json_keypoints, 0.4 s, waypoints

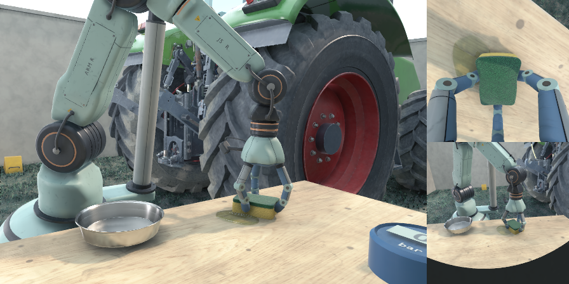R 279 310 25, 0 0 -100, 3 100 0, 62, tips 0 -39 147, 34 20 147, -34 20 147. Camera 751 -188 252, -79 60 -14, 60 80 4
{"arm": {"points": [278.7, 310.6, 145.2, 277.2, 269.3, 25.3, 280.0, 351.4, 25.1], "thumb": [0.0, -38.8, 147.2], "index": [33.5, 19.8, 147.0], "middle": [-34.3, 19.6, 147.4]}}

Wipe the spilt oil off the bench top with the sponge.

{"arm": {"points": [300.2, 268.8, 138.6, 299.0, 235.3, 18.7, 301.3, 302.0, 18.5], "thumb": [0.0, -34.8, 145.9], "index": [29.4, 17.3, 146.1], "middle": [-30.2, 17.2, 146.8]}}
